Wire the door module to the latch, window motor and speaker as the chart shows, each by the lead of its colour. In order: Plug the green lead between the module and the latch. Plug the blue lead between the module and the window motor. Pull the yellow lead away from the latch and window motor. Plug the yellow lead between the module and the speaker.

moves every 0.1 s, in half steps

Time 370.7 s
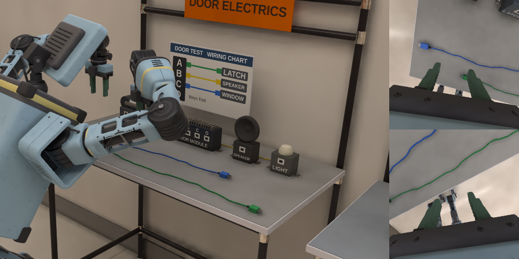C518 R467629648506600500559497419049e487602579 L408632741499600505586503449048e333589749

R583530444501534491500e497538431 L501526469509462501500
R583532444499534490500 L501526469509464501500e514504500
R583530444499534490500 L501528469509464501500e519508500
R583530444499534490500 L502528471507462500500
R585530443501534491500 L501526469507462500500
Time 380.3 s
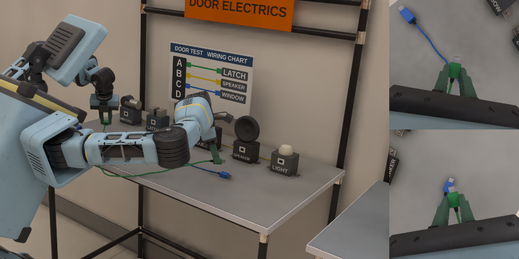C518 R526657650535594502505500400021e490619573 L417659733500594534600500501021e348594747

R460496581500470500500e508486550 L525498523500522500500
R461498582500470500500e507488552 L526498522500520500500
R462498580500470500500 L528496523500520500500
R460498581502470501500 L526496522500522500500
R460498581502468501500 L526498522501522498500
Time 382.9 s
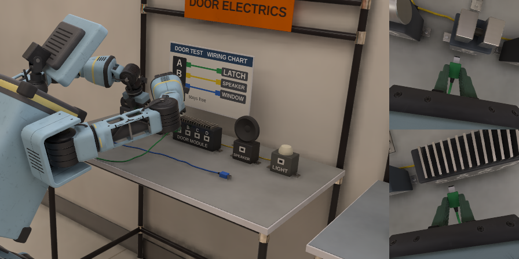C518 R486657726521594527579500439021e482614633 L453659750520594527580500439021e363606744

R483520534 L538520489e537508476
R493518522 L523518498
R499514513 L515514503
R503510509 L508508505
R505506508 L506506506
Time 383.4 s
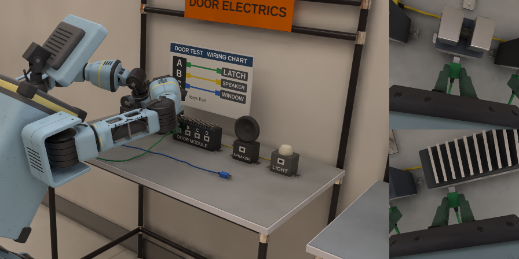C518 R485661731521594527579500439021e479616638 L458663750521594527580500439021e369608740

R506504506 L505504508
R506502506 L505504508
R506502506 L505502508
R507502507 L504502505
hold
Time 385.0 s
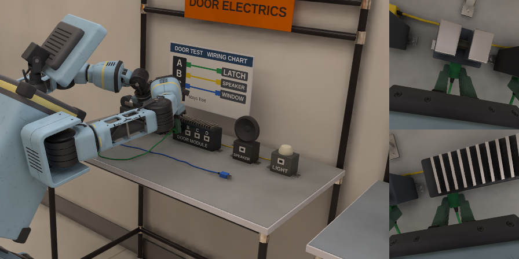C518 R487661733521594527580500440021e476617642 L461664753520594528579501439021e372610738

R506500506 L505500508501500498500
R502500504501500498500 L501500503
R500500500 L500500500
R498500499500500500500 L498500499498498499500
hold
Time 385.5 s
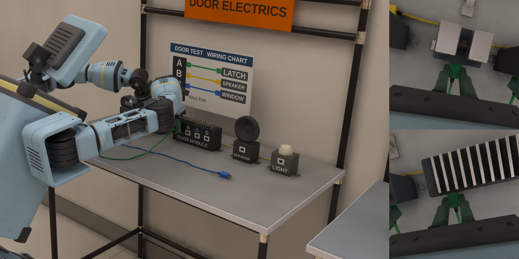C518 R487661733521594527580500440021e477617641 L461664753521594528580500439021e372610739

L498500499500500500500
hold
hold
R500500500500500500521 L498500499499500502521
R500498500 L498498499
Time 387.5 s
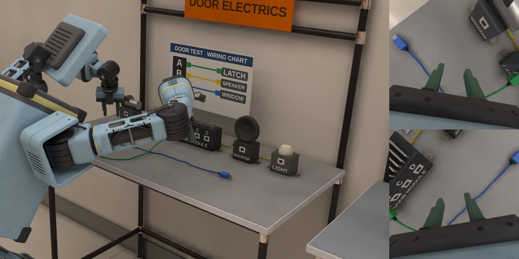C518 R505654689533594510528500404042e490611606 L417656751498594535600500507042e344596750

R542504442500536500500 L443504511500462500500
R541504443498536499500 L441504510499462502500
R543504444497536501500 L442504508499462502500
R543504444500538500500e502498471 L444504509500462500500e465494506
R542504442500538500500 L442506508500462500500
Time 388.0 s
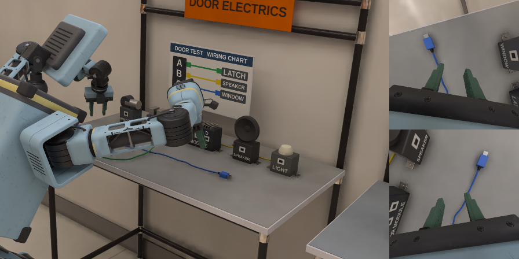C518 R516655674534594498494500400042e492612598 L402657754486594531591500542042e334596753

R540504442500536500500 L442504508500462500500
R541506443500534500500 L444506506499462502500
R542510442500536500500 L444510506499462502500
R542514442498536499500 L442514508500462500500
R541518443498534499500 L444518509500464500500
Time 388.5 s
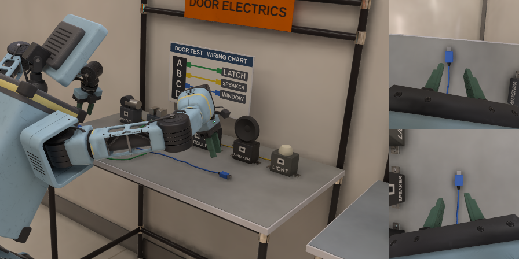C518 R528657658531594487461500408042e492614590 L387659756476594525571500571042e324597755

R537520446500532500500 L448520507500468500500
R530518457500524500500 L461516506500476500500e470504502
R520512473500516500500 L473510504500484500500
R509506487500508500500 L487504501500492500500
hold
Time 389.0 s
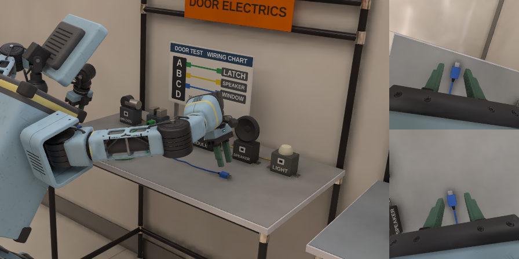C518 R534661648528594481444500417042e492617586 L377663757472594519555499583042e317599756

hold
hold
R499510509498500499500 L509510501499502502500
R500522514 L516520501499504502500
R501534517500502500500 L519532500500504500500
R501540513 L516538501500504500500
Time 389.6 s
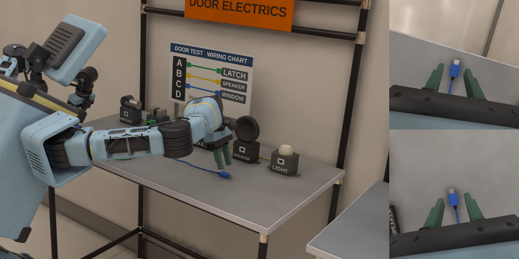C518 R534665651528594480444500417042e493618589 L380666757472594520557500582042e320600756

R500538507e502506508 L509538501
R499532502 L504534500
R497520501 L500522500
R498512499 L500510500
R500504500 L500504500
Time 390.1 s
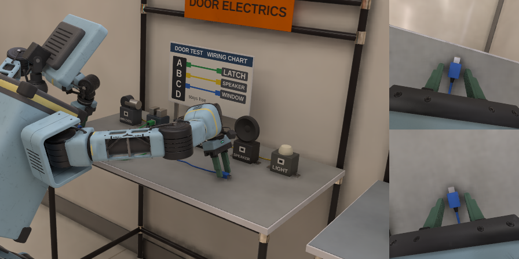C518 R534672652528594481443500418042e493620589 L381674757472594520558500582042e322604757

hold
hold
R500500500500500500460 L500500500500500500460
R500500500500500500460 L500500500500500500460
R500500500500500500464 L500500500500500500465
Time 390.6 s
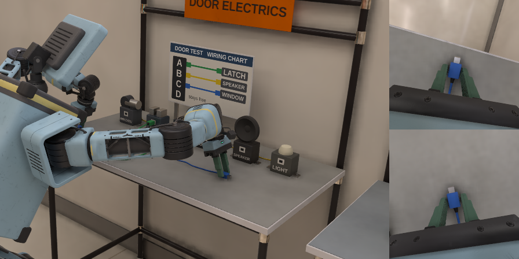C518 R534672652528594481443500418022e493620589 L381674757472594520558500582022e322604757

hold
hold
hold
R500492500 L500490500
R501482503500498500500 L502480501500502500500
R496468509500492500500 L505468503500508500500
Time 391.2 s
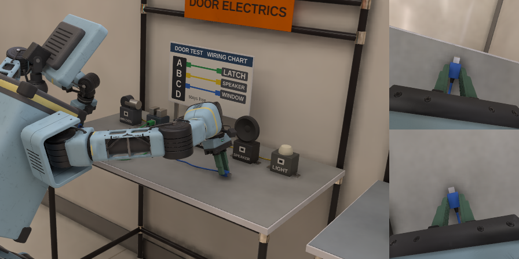C518 R534670652528594481444500417021e493619589 L381671757472594520559500581021e322603757

R493460519500486500500 L509460508500516500500
R489458531500478500500 L517458514500524500500e501476491
R486460541500470500500 L523462520500530500500
R485466545500466500500 L525468521500534500500
R483472544500466500500 L525472521500536500500
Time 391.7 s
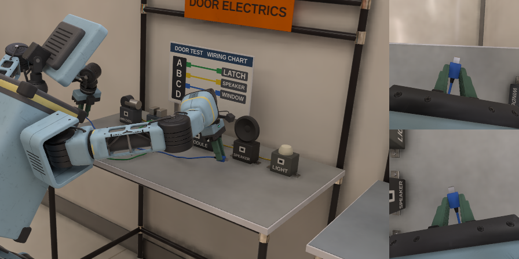C518 R531660662532594488466500406021e492615593 L387661762478594526577500563021e322599755

R485480542500466500500 L523480520500536500500
R484488540500464500500 L523488520501536498500
R483494537500464500500 L524494518500538500500
R483496537500466500500 L522496517500538500500
R483498537500466500500 L522498517500536500500
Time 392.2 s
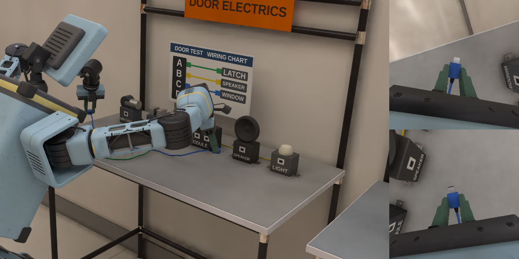C518 R526657672535594499498500400021e492614596 L393659767488594532594500533021e322599756

R482498539502466501500 L522496517501536498500
R483496537502466501500 L522496517500536500500e500500500
R482496536500466500500 L522496517500536500500e498498499
R482498536500466500500 L524496515500536500500
R483498537500464500500 L524496515501538498500
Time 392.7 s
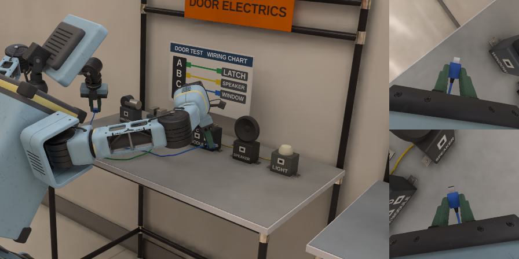C518 R521656682533594510530500405021e492614600 L399658771500594534600500500021e322600756

R483496537500464500500e497492515 L522496517501538498500
R482496536500466500500 L522498517500536500500
R482496536502466501500 L524498515500536500500
R482498536502466501500 L524498515500536500500
R481498540500466500500 L524498515500536500500
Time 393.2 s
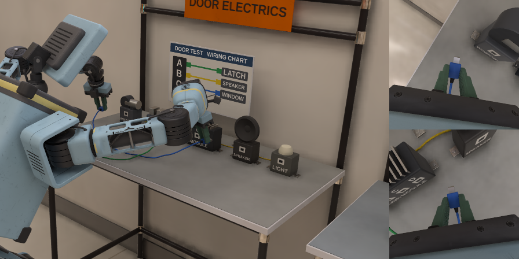C518 R516655692528594520559500419021e491614603 L406657775512594532594500466021e321602757

R483498544500466500500 L524498518500536500500
R486502551500466500500 L526500519500536500500
R490502553500468500500 L527502520500532500500
R491504544500476500500 L522504517500524500500
R495502530500484500500 L514502511500516500500
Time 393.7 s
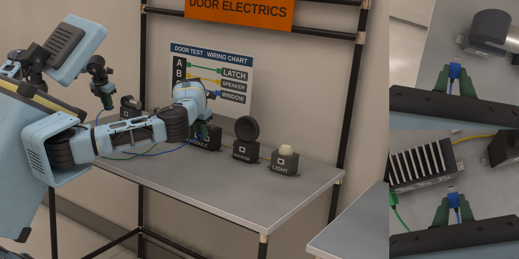C518 R513656704521594527578500438021e490615613 L412657780520594527581500441021e323605758

R499500513 L507500504501508498500
hold
L500500500500500500500
R500500500
R499500502 L503500499
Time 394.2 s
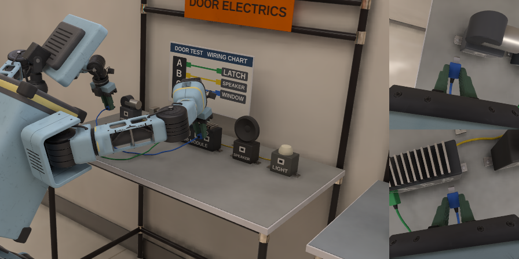C518 R513656705521594527580500439021e489615614 L412657780521594527580500440021e324606758

R489502510 L513502491
R477504521 L527504484e527494496
R464508534 L541508477e540492493
R461510539 L550512475e549494491
R468516534 L544518480
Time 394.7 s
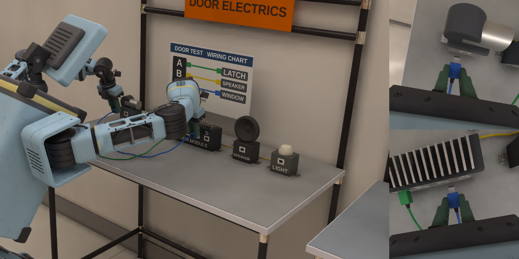C518 R505657712521594527580500439021e488615620 L422660775521594527580500440021e332605757

R483520527 L531520489
R493518519 L519518500
R500512512 L511514505
R505508508 L506508506
R506506506 L506504506
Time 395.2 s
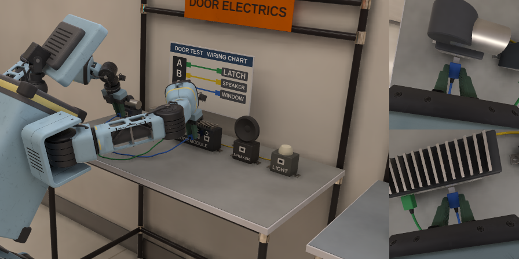C518 R505661716521594527579500439021e486617624 L426663775521594527580500440021e337606756

R506504506 L506504506
R505504508 L506504506
R505502508 L505502508
R506502506 L503502507
hold
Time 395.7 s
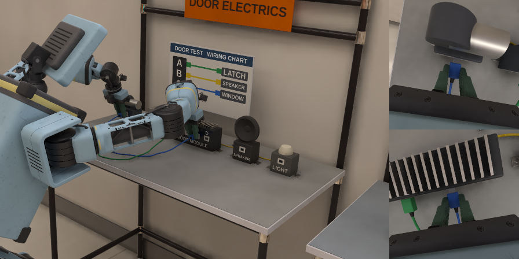C518 R505662717520594527580500439021e486617626 L427664777521594527580500440021e338607756

L502502504
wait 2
R506502506 L505502508
R508502510501500498500 L508502510
R510502514 L510502514
R512502515504500498500 L512502515503500499500
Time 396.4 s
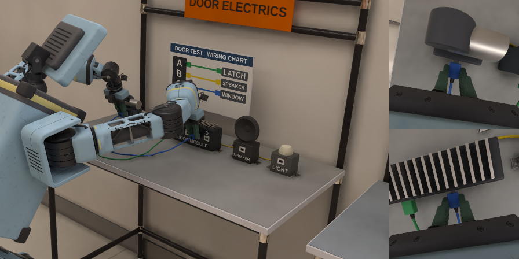C518 R506662718521594526580500439021e485617627 L427664777520594527580500440021e339607756

R512502518 L512502518504500498500
R514502519 L512502518
hold
hold
R506500506 L506500506
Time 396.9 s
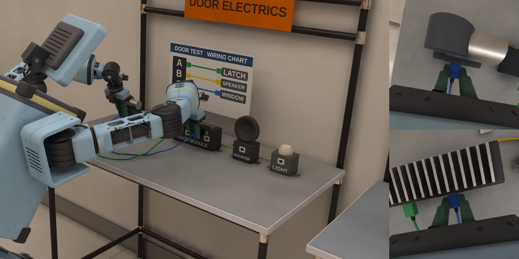C518 R507662719521594527580500439021e485618628 L428664778520594528580500440021e340608755

R503500502501500498500 L503500502501500498500
R500500500500500500500 L500500500
R498500499 L498500499500500500500
hold
hold
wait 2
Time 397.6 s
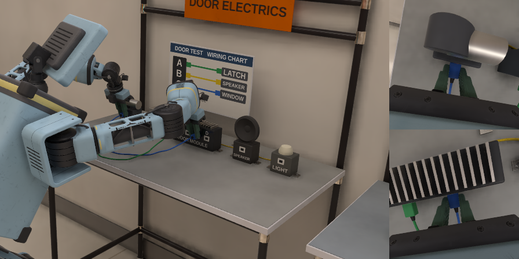C518 R507662719521594527580500439021e485617627 L428664778521594528580500440021e339607756

R500500500499500502521 L500500500500500500521
R500498500
R497490498 L498492496
R493476493 L493480493
R489458481502504501500 L484456485498496499500
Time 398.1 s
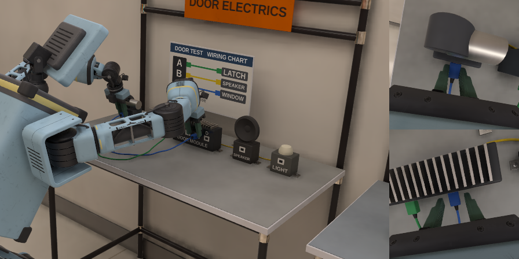C518 R506659718520594527579500439042e485616627 L428663778520594527580500440021e339607756

R482442465502510501500 L471432474498492496500
R474432448502520504500 L452414464496484495500
R470436440505530508500e509462449 L439432465493476496500
R474446440503534509500 L436442470493470496500
R475450439503536509524 L436444470492468495500
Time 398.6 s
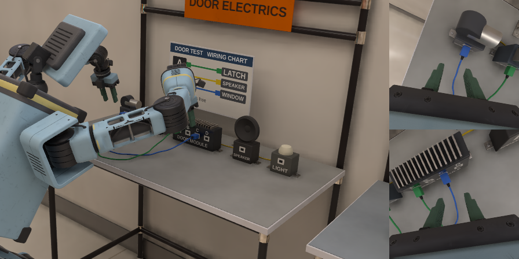C518 R499643704522594525563506423042e487608616 L414644770519594527590494457042e327599755

R478458445505538510500 L443452478492466495500
R488468456505538510500 L452464490492466495500e464496501
R495478468502538511500 L463476502490466493500e475504503
R496484473503538509500 L472484510490466493500
R497486475505538510500 L474484512490466493500
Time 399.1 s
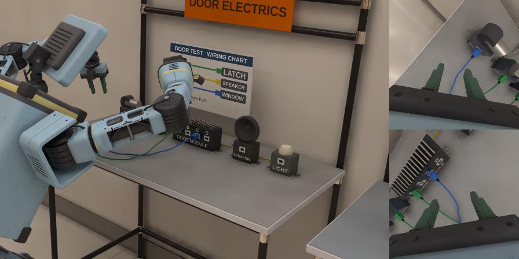C518 R497635694522595522531515406066e488604607 L403636769517595524598486487042e318598755

R498484473505536510500 L475482510492468495500
R497484472503536509500 L475484510492468495500
R497486475503538509500 L474486512492466495500e485512505
R497486475505538510500 L474484512492466495500e487514506
R497486475505538510500 L474484512492466495500e484506502
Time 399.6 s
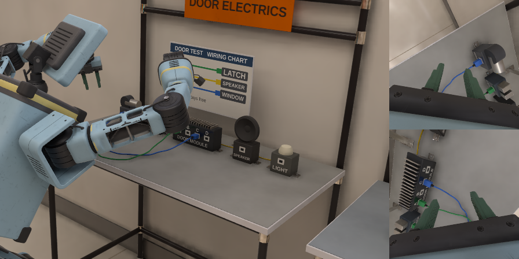C518 R496631687519596519496521402066e488603603 L396632772515596522596481519042e313599756

R497484475505538508500 L475484510492468495500e482498498
R496484473505536508500 L475484510492468495500
R496484473505536510500 L474484512493466493500
R497486475505538510500 L475484510493466493500
R497486475503538509500 L475484510490468493500
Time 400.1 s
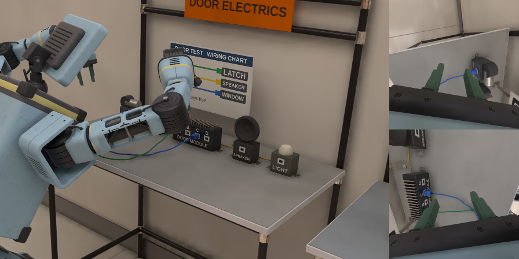C518 R495627680518597517461523411066e488601598 L389627775514597519584478549042e309599755

R497486475503536509500e496488481 L475484510490468493500
R497486475503536509500 L476484511492468495500
R496486476505534508500 L477484509493470496500
R498488482503526507500 L483488508495478497500
R498492489502516504500 L488494507497486498500
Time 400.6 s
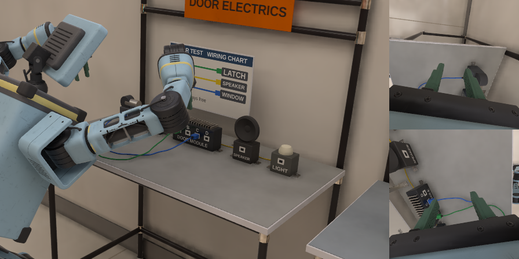C518 R494624674515598516435522427066e488599593 L383624777514598516568479570042e305599755

R499496494501508503500 L495498504498492499500
L498498499
hold
R502500501500500500500
hold
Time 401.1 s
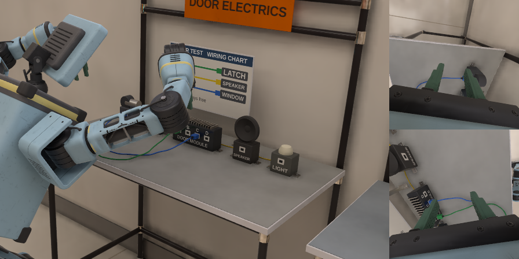C518 R494623673515598516433521429066e488599593 L383623777514598516566479572042e305599754

R500492500
R500480500
R500466500
R500458500
R500464500
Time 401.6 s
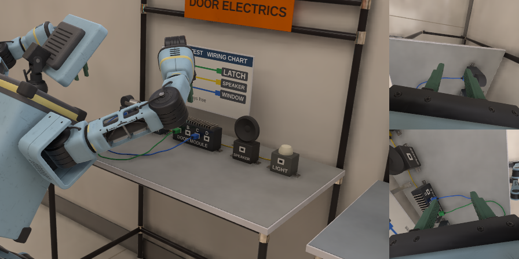C518 R495616673515598516433522429066e487597594 L383623777514598516567479572042e305599754

R500474500
R500486500
hold
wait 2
B501498500
B503494501
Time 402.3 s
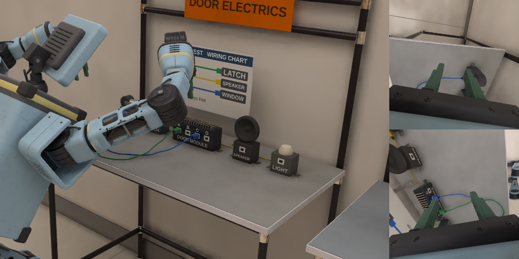C518 R495613673515598516434521428066e486595595 L383623777514598516567479572042e305599754

B506489502
R503502499 B508484504
B510480504
B512477505
B514474505
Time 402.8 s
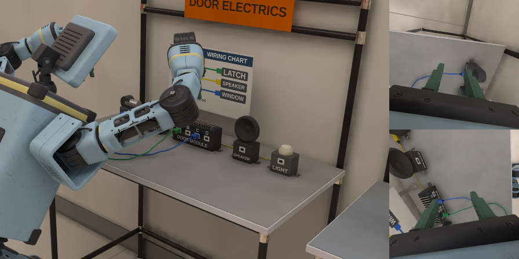C518 R503613672515598516434522428066e496595595 L390623775514598516566479572042e313599751

B515471506
B517468507
B518465508
L502500501 B519463508
B519463508
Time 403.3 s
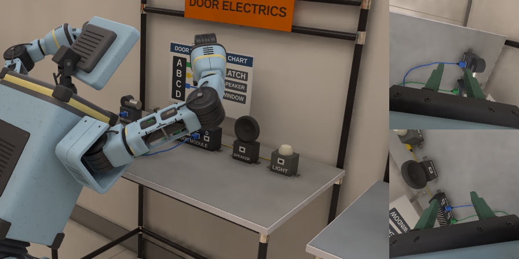C518 R521613671514598516436521426066e516595593 L406623771514598516564479574042e328599745

B520462508
B520462508
B520462508
B519463507
B518465507
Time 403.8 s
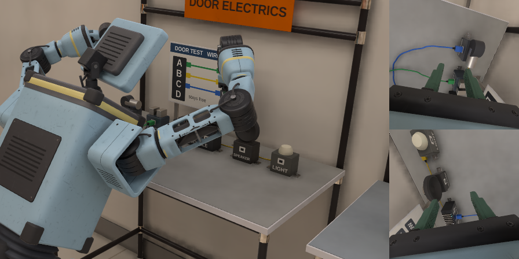C518 R542614670514598517439521424066e539595592 L424623767513598517561479576042e347599738

B517467507
B516469507
B515472506
B513475505
B511479504
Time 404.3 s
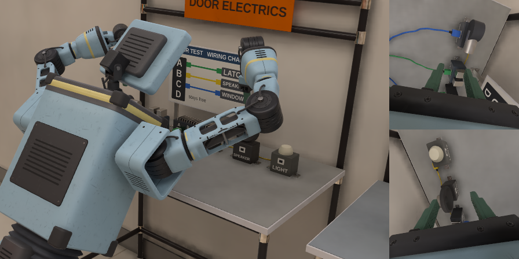C518 R558614670513598517440521423066e557595592 L438623764513598517560479577042e362599734

B509483504
B507487503
B504491502
B502496501
hold
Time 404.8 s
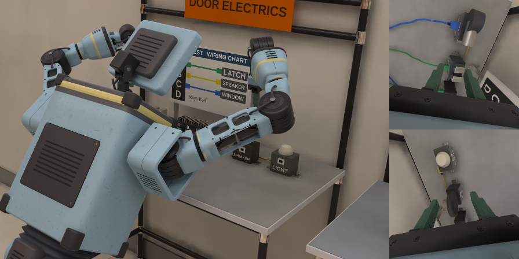C518 R565614670513598517441521422066e564595592 L443623763512598517559479578042e367599732

hold
hold
hold
hold
E512507
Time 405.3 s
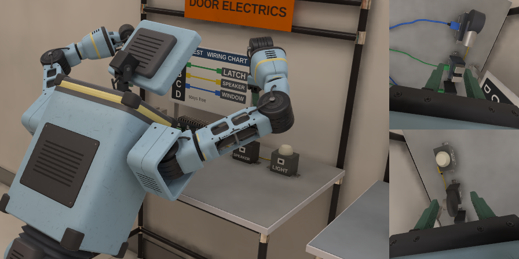C518 R564614670513598517441521422066e564595592 L443623763512598517559479578042e367599732

E537521
E564537
E577544
E566538
hold
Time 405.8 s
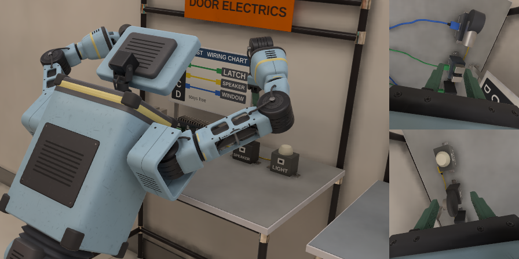C518 R564613670513598517441521422066e564595592 L443623763512598517559479578042e367599732

hold
hold
hold
hold
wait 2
R507510508498500501512 L505506504498500501500
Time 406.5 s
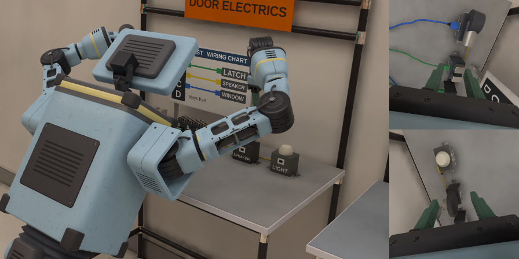C518 R564613670513598517441521422066e564595592 L443623763512598517559479578042e367599732

R515524517497500502500 L511512510497500502500
R529546532495500503500 L520524521495500503500
R542562542494500506500 L527534528493500504500
R549570550494500506500 L532538534492500507500
R547568551493500504500 L536538536494500506500
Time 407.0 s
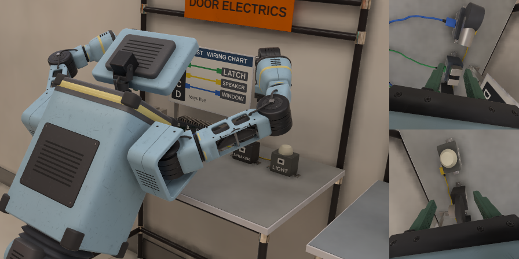C518 R572626679509599512440515421078e564600600 L448630768509599512560485579042e375600734

R545560550495500503500 L536536539495500503500
R542552549497500502500 L535534542
R540542551 L533532543
R535534546 L531530540
R526522536 L523522530
